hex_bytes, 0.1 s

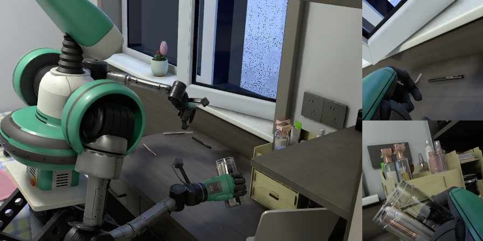R 192 687 1227, 52 39 76, 81 -51 -29, 28, tips 16 20 123, 21 68 124, 5 59 124, -12 64 121, -27 78 108. L 49 646 1587, -1 99 16, -35 15 -92, 15, tips 17 -26 107, 17 -68 108, 6 -44 74, -10 -40 66, -21 -39 59. Base. Camera 781, 1 37 93, 100 -3 0

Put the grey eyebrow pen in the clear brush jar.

800800800800800800DDD8008008008008008008008008008008008008008008007396E487E7DB87171ED87800800800800800800800800800800800800800800800800800800
